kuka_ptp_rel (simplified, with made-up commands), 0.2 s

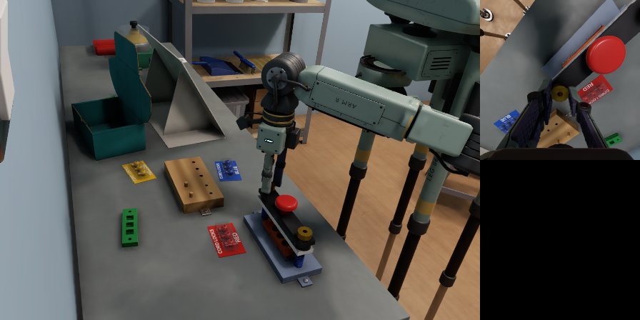R joints -84 100 71 128 70 98 -3, 563 106 118, 0 0 -100, 70 72 0, 25. Torso joints 569. Base. Camera 920 764 611, -34 -79 -51, -93 35 7

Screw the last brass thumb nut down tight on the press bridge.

PTP_REL {A1 0.22, A2 -0.12, A3 0.23, A4 -0.57, A5 -0.29, A6 0.09, A7 23.22}
GRIP(0.2)
